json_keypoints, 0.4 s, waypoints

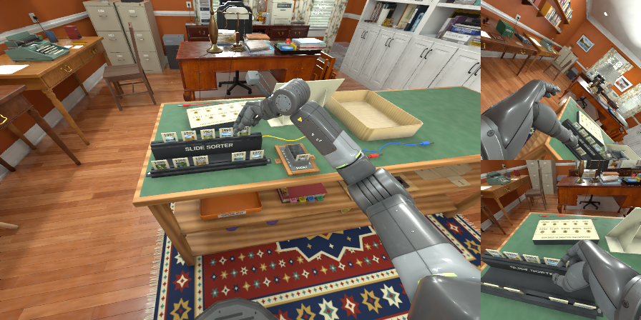R 623 -98 137, 3 60 -80, 99 -12 -5, 6, tips 15 32 124, 15 62 125, 6 43 74, -10 40 66, -22 39 60. L 325 370 335, 71 -67 -20, -69 -73 0, 96, tips 15 12 123, 21 -106 124, 4 -106 125, -13 -107 122, -28 -104 102. Base. Head -10 37. Camera 128 -14 481, 69 -14 -71, -18 -98 2
{"right": {"points": [619.4, -170.3, 232.9, 610.3, -96.8, 137.7, 635.9, -100.0, 136.3], "thumb": [15.2, 31.9, 124.5], "index": [15.3, 61.9, 125.5], "middle": [6.0, 43.3, 74.3], "ring": [-10.1, 40.3, 65.8], "little": [-21.6, 39.5, 59.6]}, "left": {"points": [239.9, 451.1, 359.9, 285.2, 328.2, 335.6, 365.0, 412.4, 335.2], "thumb": [15.0, 12.0, 123.1], "index": [21.1, -105.6, 124.2], "middle": [4.0, -106.2, 125.3], "ring": [-12.6, -106.9, 121.5], "little": [-28.2, -104.4, 102.2]}, "base": [0.0, 0.0, 0.000], "head": [-0.180, 0.654]}

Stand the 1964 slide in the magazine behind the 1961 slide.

{"right": {"points": [653.7, -90.8, 229.7, 645.8, -17.5, 134.2, 671.4, -20.7, 133.1], "thumb": [15.1, 31.3, 124.3], "index": [15.3, 62.6, 125.5], "middle": [5.8, 43.5, 73.9], "ring": [-10.2, 40.2, 65.7], "little": [-21.1, 39.5, 59.4]}, "left": {"points": [239.8, 451.3, 359.9, 285.1, 328.3, 335.6, 364.9, 412.5, 335.3]}}
